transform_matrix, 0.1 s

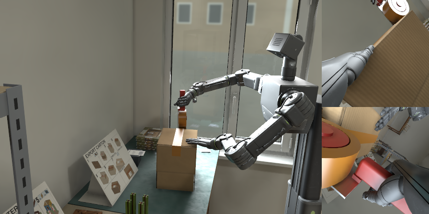R 566 -406 1215, 94 12 -31, -18 97 -17, 0, tips 19 25 106, 17 32 96, 8 21 81, -1 18 73, -11 23 71. L 439 -142 1017, 41 -27 -87, -72 48 -50, 24, tips 47 -87 62, 22 -120 82, 3 -128 86, -15 -121 82, -34 -103 72. Base. Camera 610 1476 1714, 3 -96 -26, -100 -3 2
right matrix: -0.277 -0.177 0.944 0.566 -0.219 0.969 0.117 -0.406 -0.935 -0.175 -0.307 1.215; gripper: 0.000; thumb: 0.019 0.025 0.106; index: 0.017 0.032 0.096; middle: 0.008 0.021 0.081; ring: -0.001 0.018 0.073; little: -0.011 0.023 0.071
left matrix: -0.556 -0.721 0.413 0.439 -0.831 0.484 -0.275 -0.142 -0.002 -0.496 -0.868 1.017; gripper: 0.024; thumb: 0.047 -0.087 0.062; index: 0.022 -0.120 0.082; middle: 0.003 -0.128 0.086; ring: -0.015 -0.121 0.082; little: -0.034 -0.103 0.072
base: 0.000 0.000 0.000

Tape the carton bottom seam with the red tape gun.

right matrix: -0.282 -0.176 0.943 0.566 -0.192 0.973 0.124 -0.403 -0.940 -0.146 -0.309 1.216; thumb: 0.008 0.042 0.101; index: 0.016 0.026 0.091; middle: 0.011 0.017 0.072; ring: 0.001 0.016 0.067; little: -0.007 0.019 0.064
left matrix: -0.558 -0.732 0.391 0.438 -0.830 0.493 -0.262 -0.142 -0.002 -0.471 -0.882 1.011; gripper: 0.022; thumb: 0.046 -0.087 0.062; index: 0.023 -0.119 0.081; middle: 0.005 -0.126 0.089; ring: -0.015 -0.117 0.086; little: -0.034 -0.101 0.073
